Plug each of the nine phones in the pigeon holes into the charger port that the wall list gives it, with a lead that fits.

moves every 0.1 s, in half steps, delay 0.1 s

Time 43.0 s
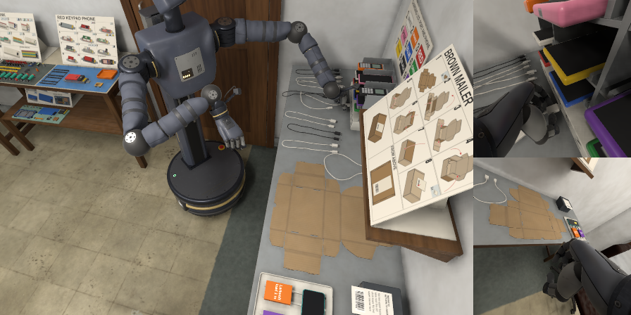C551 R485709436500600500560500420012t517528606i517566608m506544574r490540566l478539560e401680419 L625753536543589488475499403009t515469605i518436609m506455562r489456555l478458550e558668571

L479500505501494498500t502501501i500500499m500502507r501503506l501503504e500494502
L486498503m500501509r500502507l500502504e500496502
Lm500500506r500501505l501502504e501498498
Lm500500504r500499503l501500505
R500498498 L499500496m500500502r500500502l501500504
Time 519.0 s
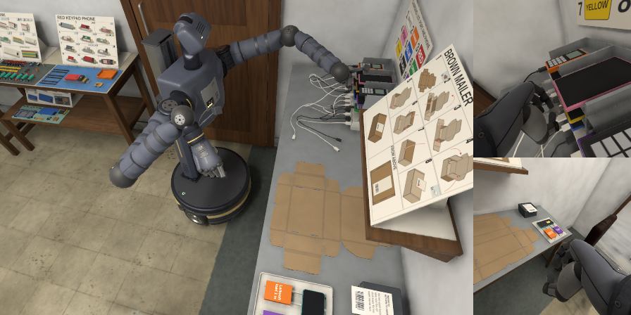C551 R476691393532594510530500405013t517528606i517567608m506543574r490540566l478539560e390693395 L623724536538593502479510403002t517466606i518443609m506455563r490457555l478458551e551674574

L500502502t502491495i502511493l500500499
hold
Ll501500500
hold
L500498500500496500500t502489494
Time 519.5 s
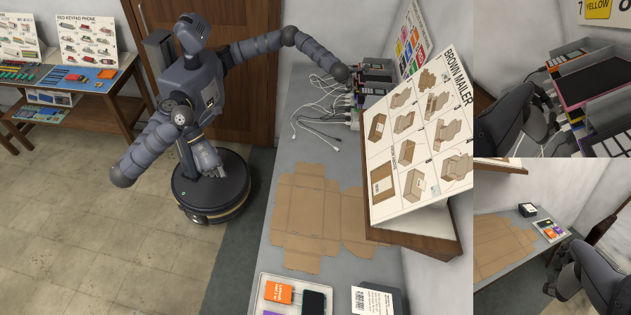C551 R476691393532594510530500405013t517528606i517567608m506543574r490540566l478539560e390693395 L623724537538593502479510403002t517466606i518443609m506455562r490457555l478458550e551674574

L500496498500490500500i503512492
L499498496500490500500m500500501
L501500498
hold
L504500501t501487493i503513492
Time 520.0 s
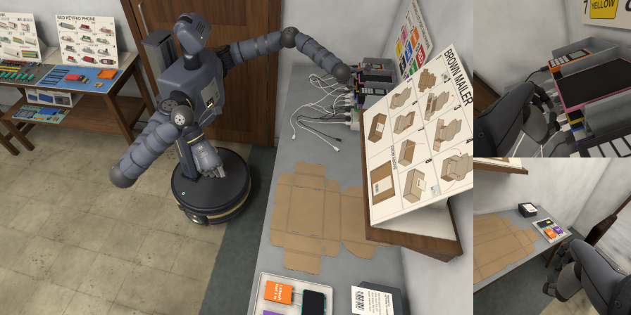C551 R476691393532594510530500405013t517528606i517567608m506543574r490540566l478539560e390693395 L623724537537593504485510402002t518466606i518443609m506455563r490457555l478458550e551674571

L506500499t501485492i503515490
Lt502483490i504517488
L505500497t503481488i504519486
Lt503479486i504521484
Lt503477484i505523482
